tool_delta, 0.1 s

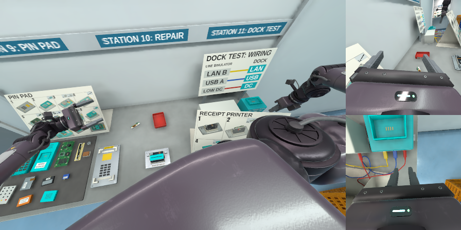R 595 544 404, -3 99 17, 98 0 19, 27. L -398 476 352, 81 7 59, 55 29 -79, 110. Base. Camera 689, 0 83 56, 100 0 0

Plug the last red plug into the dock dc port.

R511493458501500500500 L499499501500500500500 B500500500
